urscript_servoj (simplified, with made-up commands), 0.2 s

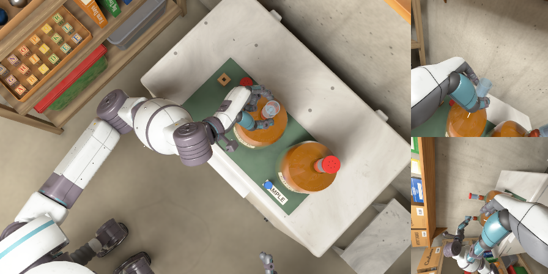R joints 75 37 18 143 76 -85 132, 557 -208 397, 30 94 17, 89 -21 -41, 119, tips 21 -14 152, 30 130 154, 6 130 155. L joints 108 23 -34 108 24 -103 101, 867 81 343, 59 -51 -63, -68 -73 -5, 27, tips 30 -26 153, 22 -93 154, 8 -55 83. Torso joints 275. Base. Camera 617 33 1403, 7 9 -99, 79 -61 0
right: servoj([1.3167, 0.6539, 0.3196, 2.4899, 1.3298, -1.4861, 2.3021])
right: rq_move(0)
right: set_thumb([0.021, -0.014, 0.152])
right: set_index([0.030, 0.130, 0.154])
right: set_middle([0.006, 0.130, 0.155])
left: servoj([1.8874, 0.4040, -0.5929, 1.8824, 0.4130, -1.7948, 1.7594])
left: rq_move(197)
left: set_thumb([0.030, -0.026, 0.153])
left: set_index([0.022, -0.093, 0.154])
left: set_middle([0.008, -0.055, 0.083])
set_torso([0.275])
set_base([0.000, 0.000, 0.0000])

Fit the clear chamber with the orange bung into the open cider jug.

left: servoj([1.8866, 0.4133, -0.5912, 1.8941, 0.4215, -1.7999, 1.7635])
left: rq_move(207)
left: set_thumb([0.021, -0.031, 0.153])
left: set_index([0.022, -0.086, 0.154])
left: set_middle([0.008, -0.054, 0.092])
set_base([0.000, 0.000, -0.0001])
